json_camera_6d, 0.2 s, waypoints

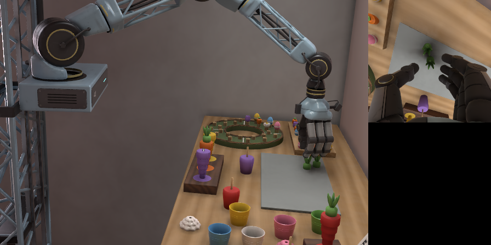R 421 83 1666, -4 96 29, 24 29 -93, 53, tips 0 -39 176, 30 37 178, 0 37 178, -30 37 178. Base. Camera 636, 3 -96 -29
{"arm": {"position": [0.421, 0.083, 1.666], "rotation": [0.970, -0.037, 0.241, 0.241, 0.293, -0.925], "gripper": 0.053, "thumb": [0.000, -0.039, 0.176], "index": [0.030, 0.037, 0.178], "middle": [0.000, 0.037, 0.178], "ring": [-0.030, 0.037, 0.178]}, "base": [0.000, 0.000, 0.000]}

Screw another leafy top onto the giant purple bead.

{"arm": {"position": [0.420, 0.097, 1.669], "rotation": [0.973, -0.032, 0.229, 0.228, 0.300, -0.926], "gripper": 0.045, "thumb": [0.000, -0.034, 0.176], "index": [0.030, 0.032, 0.178], "middle": [0.000, 0.032, 0.178], "ring": [-0.030, 0.032, 0.178]}, "base": [0.001, 0.000, 0.000]}
